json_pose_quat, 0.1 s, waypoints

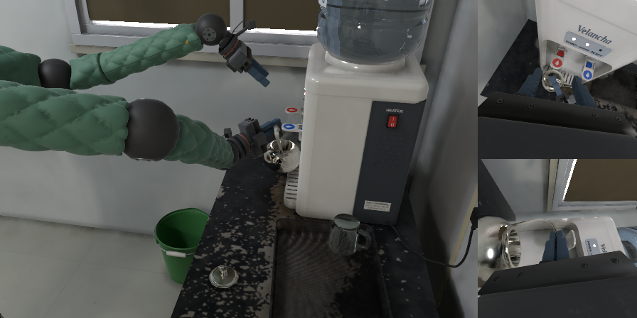R 1107 -152 202, 98 4 21, -22 23 95, 2. L 1073 -127 353, 60 -42 -68, -57 -82 0, 60. Camera 326 -1082 825, 48 70 -53, 82 -57 0
{"right": {"position": [1.107, -0.152, 0.202], "rotation": [0.604, 0.376, 0.502, 0.493], "gripper": 0.002}, "left": {"position": [1.073, -0.127, 0.353], "rotation": [0.118, 0.874, -0.275, 0.382], "gripper": 0.060}}

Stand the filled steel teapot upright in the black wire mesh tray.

{"right": {"position": [1.070, -0.140, 0.209], "rotation": [0.593, 0.368, 0.507, 0.506], "gripper": 0.000}, "left": {"position": [1.074, -0.128, 0.353], "rotation": [0.121, 0.874, -0.275, 0.383]}}
